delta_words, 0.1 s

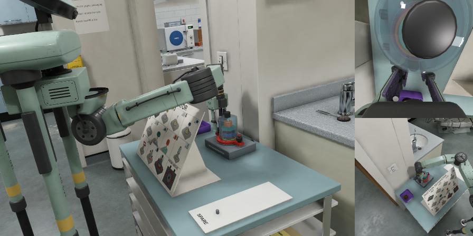R 131 463 1203, 0 100 0, -84 0 -54, 29. Base. Camera 547, -4 32 95, 99 12 0

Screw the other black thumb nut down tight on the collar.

R right 0 ccw 30 open 10 B500500500
